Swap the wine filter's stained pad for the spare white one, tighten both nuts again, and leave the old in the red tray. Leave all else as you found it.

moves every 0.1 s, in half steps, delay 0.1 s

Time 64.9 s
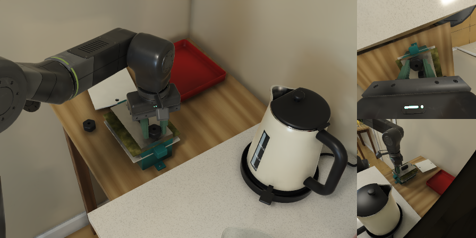C547 R497684410500600500417500445033e445588343

R499498499500384500500
R499498499500384500500
R499498499500384500500
R499498499500384500500
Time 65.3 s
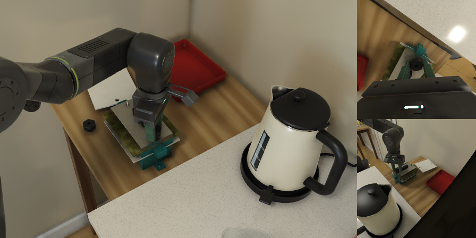C547 R497684410500600500489500401033e445588343

R499498499500384500500
R499494499500384500500
R499490499500392500500
R499490499500432500500
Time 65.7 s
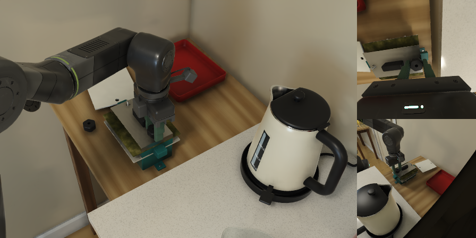C547 R497683410500600500567500426033e445588343

hold
hold
hold
R500480497500504500500
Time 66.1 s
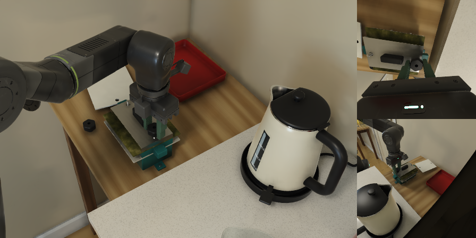C547 R497683410500600500575500433033e445588343

R503462500500512500500
R516464507500534500500
R529482513500558500500
R539500520500580500500
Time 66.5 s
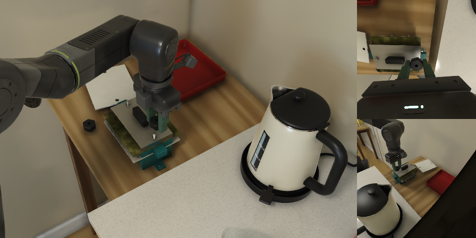C547 R501677411500600500556500417033e446588343

R543512524501598499500
R546516524501608499500
R546516524500610500500
R546520524500610500500
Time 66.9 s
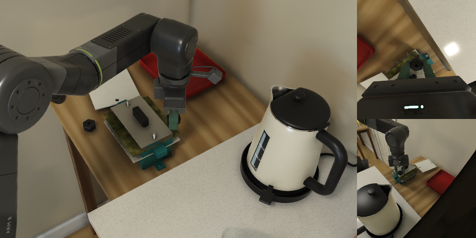C547 R511680417500600500481500402033e453594350

R545524522500610500500
R539530520500612500500
R532538516500612500500
R523546511500612497500
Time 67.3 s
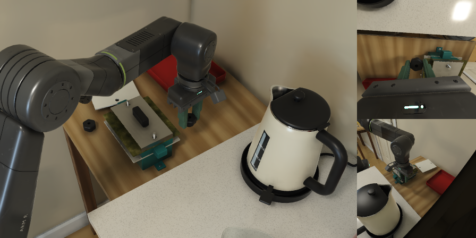C547 R520687422499600500414500449033e460600357

R516552507500610497500
R509552503500604500500
R504552501501594501500
R503550500500570500500
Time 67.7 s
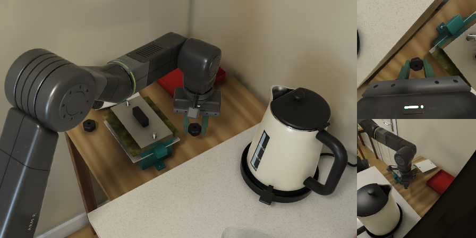C547 R523699423500600500403500524033e463605361

R501548499500542500500
R499538499501520499500
R497524497
R497510497
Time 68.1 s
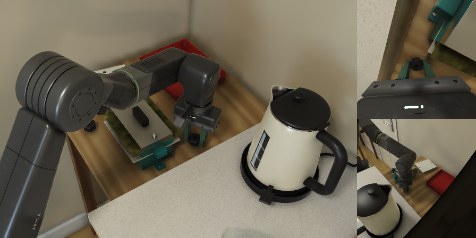C547 R523708423500600500410500543033e464608363

hold
hold
R499500499500500500515
hold
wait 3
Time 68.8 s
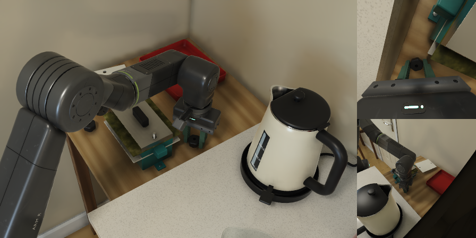C547 R523708423500600500410500543043e465608364

hold
hold
hold
R500474497
R499450499500506500500
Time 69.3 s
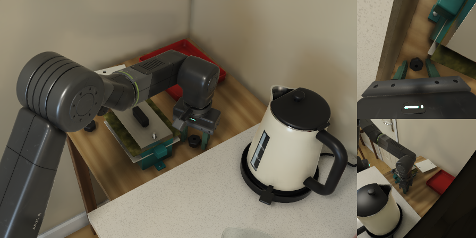C547 R523707423500600500410500543048e464607363

R489426498500532500500
R477416498500564500488
R462418497500590500500
R445430498500604500500
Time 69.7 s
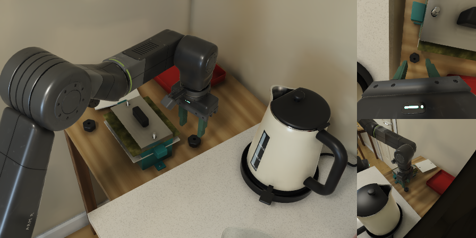C547 R518690423500600500436500577048e459601358

R433440498500610500500
R428446498501612501500
R425450498501612501500
R426452497500610500500
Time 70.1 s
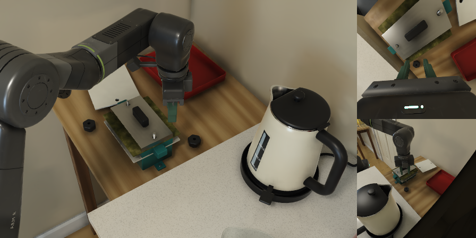C547 R503678423500600501514499599036e449593352

R432460497500602500500
R439474498500588500500
R453500497500570503500
R466524498500554503500
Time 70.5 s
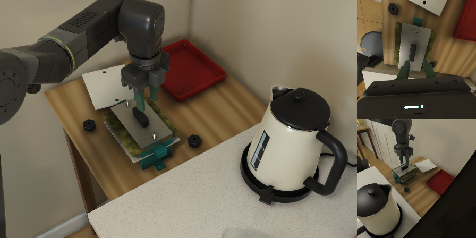C547 R490673423500600500572500570036e442589348

R482540499500534500500
R491546497500516500500
R497544497
R499536499501500499464
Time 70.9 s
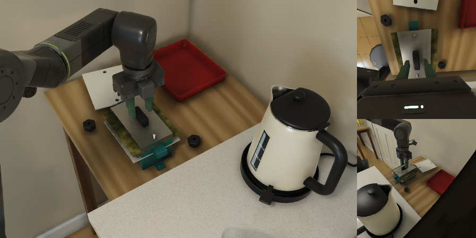C547 R488683423500600500582500557036e442591350

R497520497
R497504497500500500500
hold
hold
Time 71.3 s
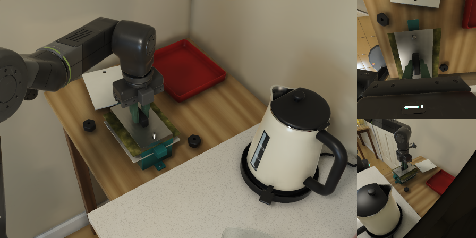C547 R488686423500600500582500557018e442591351

hold
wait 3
R500478497
R500460497
R500446494
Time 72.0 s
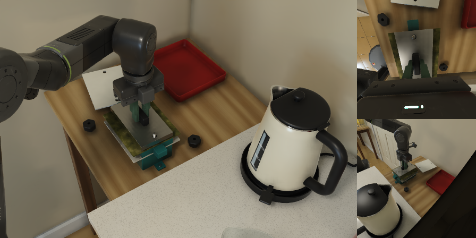C547 R488682423500600500582500557018e442590349

R502444489
R517454470
R533472446
R548486425
